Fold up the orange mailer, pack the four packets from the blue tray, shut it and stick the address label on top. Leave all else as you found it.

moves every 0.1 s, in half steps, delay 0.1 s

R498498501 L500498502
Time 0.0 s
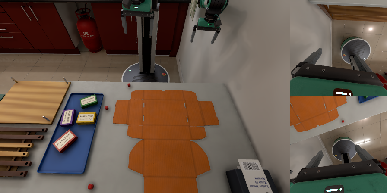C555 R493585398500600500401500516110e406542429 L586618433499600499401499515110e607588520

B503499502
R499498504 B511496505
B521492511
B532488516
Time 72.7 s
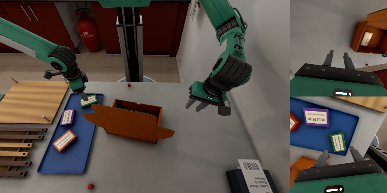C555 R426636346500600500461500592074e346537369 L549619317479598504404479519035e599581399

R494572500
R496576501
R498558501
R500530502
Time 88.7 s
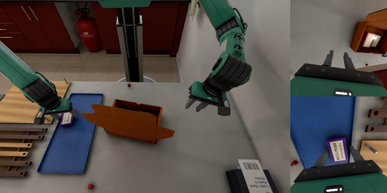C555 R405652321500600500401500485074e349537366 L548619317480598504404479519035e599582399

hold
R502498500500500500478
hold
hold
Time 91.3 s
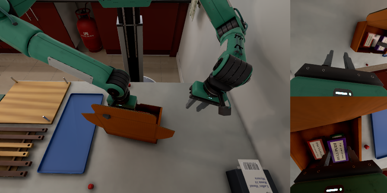C555 R479641320500600501402500521055e399543344 L549619317479598504404479519035e599582399

R496526501e510512502
hold
hold
hold
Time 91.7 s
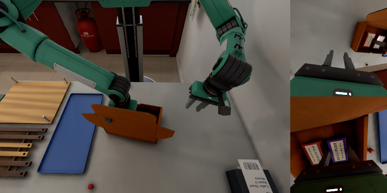C555 R479646320500600500402500521055e401546345 L549619317479598504404479519035e599581399

hold
hold
R495498503
R493498502
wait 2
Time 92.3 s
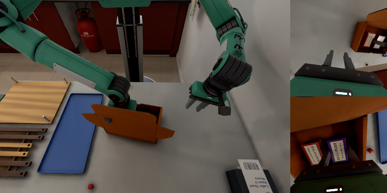C555 R479647320500600500402500521055e401546345 L549619317479598504404479519035e599581399

hold
R500498502500500500513 L500498502500500500515
hold
hold
hold
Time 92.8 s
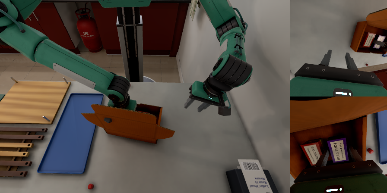C555 R478647320500600500402500521068e401546345 L549619317479598504404479519050e599581399

R498472501
R498426501
R490400506500508498500
R475406510501520496500 L497496503
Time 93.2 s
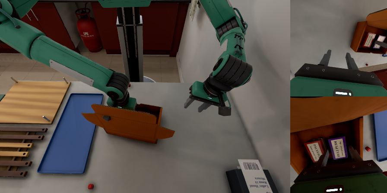C555 R478640320500600500402500521068e399542344 L549619317479598504404479519050e599581399

R458424518505534495500 L485482500499512498500
R447438522506544491500 L464454495495532495500
R440450524508550492500 L448434493494548492500e483468446
R438452523508552492500 L444430492494554490500e494442436
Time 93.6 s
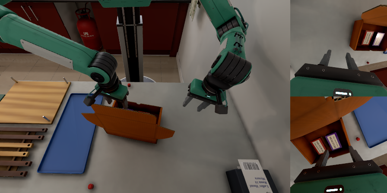C555 R471622323505600502410503543068e385533346 L546615317481598504407481530050e598580396

R440450524508552492500 L447428490492554490500e500424434
R442450524506552491500 L451428491492552492500e497420437
R443450522506552491500 L448428493494554492500e487422437
R444454517508552492500 L448430493494554492500e482420440
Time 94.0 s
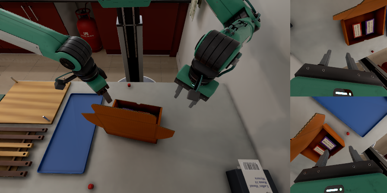C555 R458612327513599504434506575068e367529353 L534600314491599505425490565050e598565383

R453460498509552490500 L443434488494552492500e472420439
R465468475507550489500 L435440481495552495500e460428440
R475478452506550491500 L422452474497552497500e439450441
R483484436508552492500 L408466466499550498500
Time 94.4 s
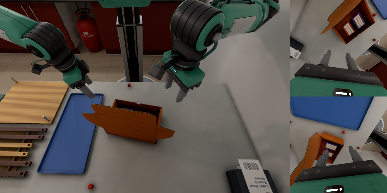C555 R448603327522598503467505594068e353526361 L521586312498600502457497590050e592549370

R488486427508552492500e505496495 L396476461500550500500
R488488425506552491500 L391478458500550502500
R493496438504542493500 L395480459500548502500
R503514457503530495500 L396482461500548500500
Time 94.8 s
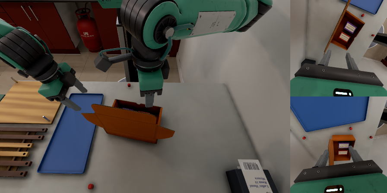C555 R444601311529596499506499600068e352525362 L500580303500600503493497600050e573543358

R510534476500516498500 L421504471500538500500
R517548490500506500500 L460538486500520502500
R518542501 L494566499
R512520503 L507576504e500534508
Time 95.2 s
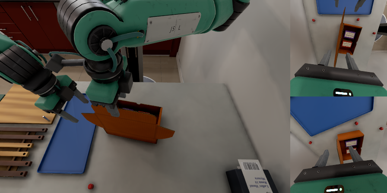C555 R445607304531595496521497598068e356529359 L482582296501600503521497598050e555540353

L505560505
L501528504
hold
R501498502
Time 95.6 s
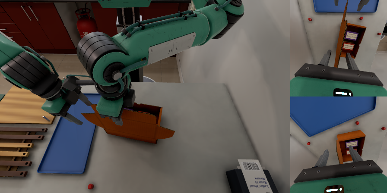C555 R447610304531595496521497598068e357531359 L483594296500600503520497598050e556546354

hold
hold
R503498503
R505498503 L505498503
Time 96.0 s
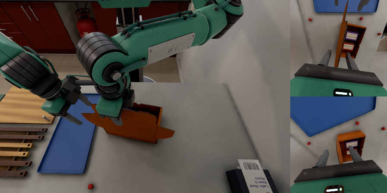C555 R447610304531595496521497598068e357531359 L483594296500600503520497598050e556546354

R507498504
hold
hold
hold
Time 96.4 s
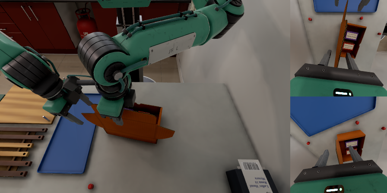C555 R447610304531595496521497598068e358531358 L483594297500600503520497598050e556546354

R509498498500500500460 L503496505500500500460
R516498494500500500460 L507496506500502500460
R514496495500498500460 L507498504498502500462
R506496500498500500464 L505500503496500501500
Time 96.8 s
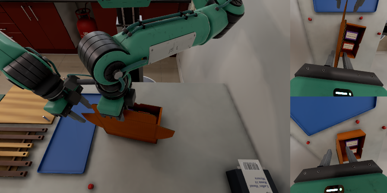C555 R449610304531595496521497598037e359531357 L484594297500600503521497598016e557546354

R501498502498500500500 L502500507485500502500
L504502509469500507500
R501498502 L505504512456500509500
L507508512448500509500
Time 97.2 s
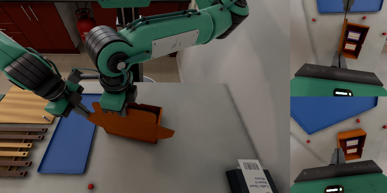C555 R449610303531595496520498598002e359531357 L484594298498600491521509597002e562547356

L507510514442500510500
L507512514437500511500
L507516514432500514500
L507518512431500513500
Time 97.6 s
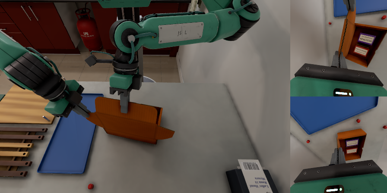C555 R449610303531595495520498598002e359531357 L485595300490587451518550585002e577553363

L507520512431500513500
L506522510431500513500
L506522508433500512500
L505522505437500511500e501570554
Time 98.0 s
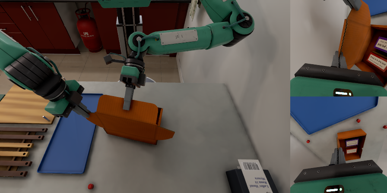C555 R450610303531595495520498598002e359531357 L485597303481547414510588546002e586568375

L505520505444498510500e491558543
L503520503449498507500
L503518503457498506500
L503514503466498506500
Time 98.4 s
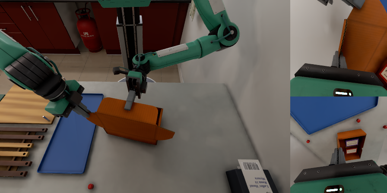C555 R450610303531595495520498598002e359531357 L485600304479502402500600502002e585582386

L503510503483498502500
L504506501499498498500
L504500501524498494500
L504494499546498489500e520466480
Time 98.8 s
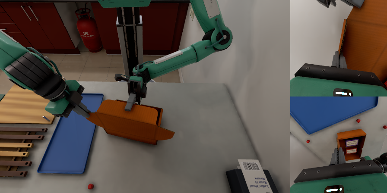C555 R450610303531595495520498598002e359531357 L485601304479485403497599486002e582586388

L504490499557498488500
L505490497557498488500
L503490497557498488500e502440451
L503490495557498488500e495432445
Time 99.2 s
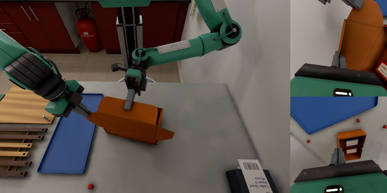C555 R450610303531595495521498598002e360531357 L485599304479524405505597524002e586577382

L504490493557498488500
L503492495552498489500
L503496497533498494500
L504500501513498497500
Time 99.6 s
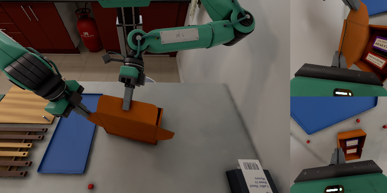C555 R449610303531595496521498598002e360531357 L485596302483562423514579560002e584563371

hold
hold
hold
hold
Le494518507
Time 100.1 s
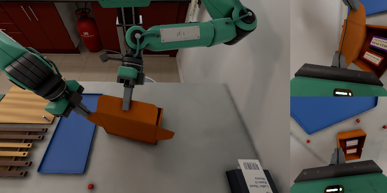C555 R450610303531595496520498598002e359531357 L485596302484566426514575564002e583562370

Le488548522
Le479572532
L503504503e472580538
Le467578541
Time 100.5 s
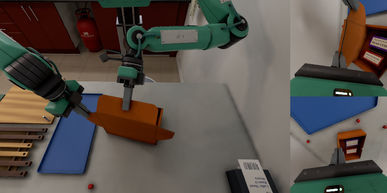C555 R450610303531595496520498598002e359531357 L485595302484566426514575564002e581571374

Le460576543
L501506502e456574544
Le449570545
Le442568547
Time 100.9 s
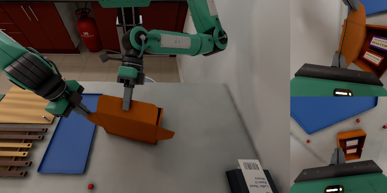C555 R450610303531595496520498598002e359531357 L485595302484565426514576564002e574587383

Le436564548
L501506502504500499500e440552542
Le461530525
hold
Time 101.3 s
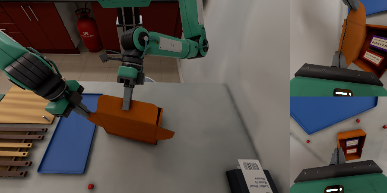C555 R450610303531595496520498598002e359531357 L485595302484565426514576564002e562599393

L501508502
hold
hold
L501498502500500500500
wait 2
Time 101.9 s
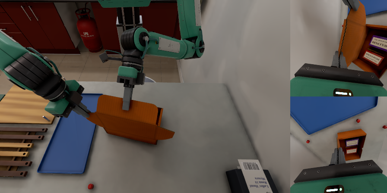C555 R450610303531595496520498598002e359531357 L485595302484565426514576564002e560601394

hold
hold
L501498502500500500538
hold
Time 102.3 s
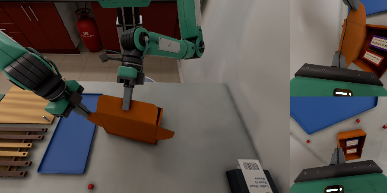C555 R450610303531595496520498598002e359531357 L485595302485565426514576564004e560601394

hold
hold
L506486518502500500500
L515466545506500501500
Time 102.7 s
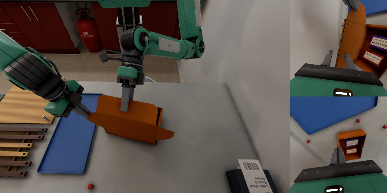C555 R449610303531595496520498598002e359531357 L485595302485566426514576564040e560601394

L537462549514502502500
L564476523530506504500
L587490498542508505500
L598496488548508506500
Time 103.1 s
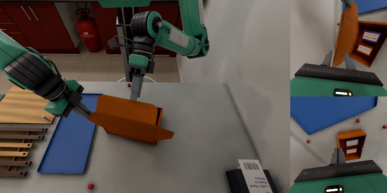C555 R449610303531595496520498598002e359531357 L495589309482576437515565575040e565599394

L600498487550508507500
L596498487548508506500
L584502480546508506500e536444458
L566512467546508506500e538428448
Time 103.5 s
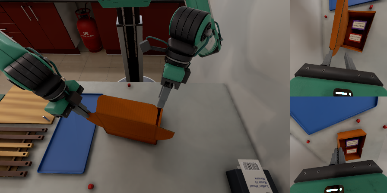C555 R449610303531595496520498598002e359531357 L516590305475592470518535592040e574590388

L543526451542506505500e513428441
L525540436538504504500
L504548437532504504500
L494554451524504502500
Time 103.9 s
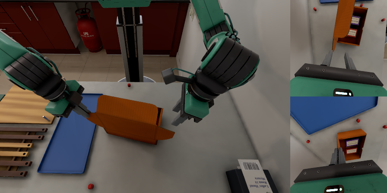C555 R450610303531595496520498598002e359531357 L524597293471596501522506597040e576577376

L489554472514502502500
L485558492
L486546505
L494524507
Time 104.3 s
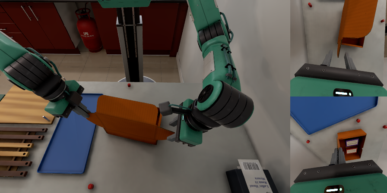C555 R450610303531595496520498598002e359531357 L521609288470595511523497597040e568573369

hold
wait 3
L500498502
L497498503
hold
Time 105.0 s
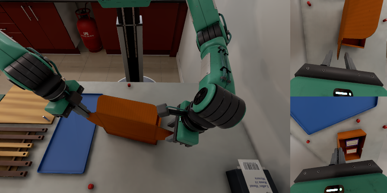C555 R449610303531595496520498598002e359531357 L521610288470595510523497597040e567574370

hold
hold
L501498502500502500460
hold
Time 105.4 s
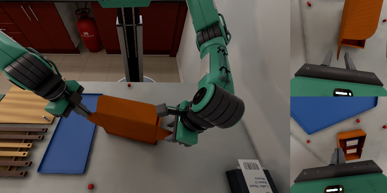C555 R449610303531595496520498598002e359531357 L520610288470595510523497597040e567574370

hold
hold
hold
hold
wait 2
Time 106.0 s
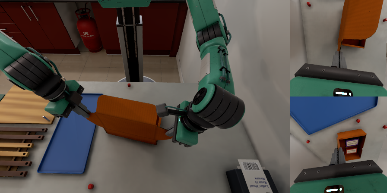C555 R449610303531595496520498598002e359531357 L520610288470595510524497597002e567574370

R501498511498510501500 L500498508498492500500
R505498522493528502500 L503498519494476500500
R509498529491544502500 L503498528491462502500
R513500530493552502500 L503498530493452502500
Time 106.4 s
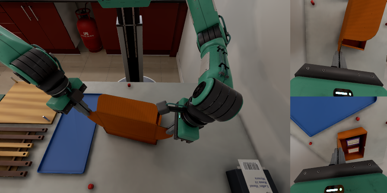C555 R450610305529595488534501594002e358530358 L521610290469595503512501599002e569577373

R513500528496556501500 L501500529496444501500
R516502525496558499500 L497500528496440501500
R519502523496560499500 L494502530495440503500
R523502524494560499500 L492502531495440505500
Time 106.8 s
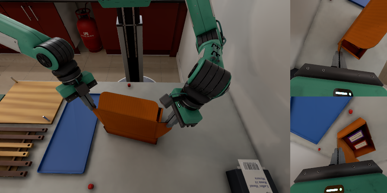C555 R453610311521594473569505572002e358531358 L521610296469594486471505596002e573587384

R525504525492560498500e536520480 L490504531492438506500
R527504523490560498500 L486506530492440506500
R528506520490560498500 L484506529494442509500
R529506516489560495500 L481506526494440509500
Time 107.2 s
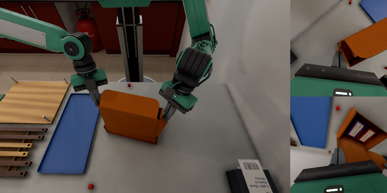C555 R457611315508591460594507533002e364535355 L519611302475591468432507573002e572597395

R530506514489556493500 L479508526491442510500e454542542
R530508514487554493500 L479508524491446512500e451542545
R528510513485552492500 L478510523488450514500
R528510511483548494500 L478512523488452515500
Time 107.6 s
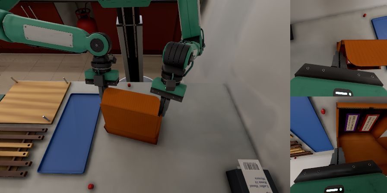C555 R462613318492587451599503489002e375544352 L516613307485587453407503536002e564606405

R528514513479542493500e560538491 L479514524484458514500
R525516517477532494500e551530493 L483518527480468515500
R519522521471520499500e554514489 L489524528474482514500
R516528525470506505500e558498484 L494528530470496511500
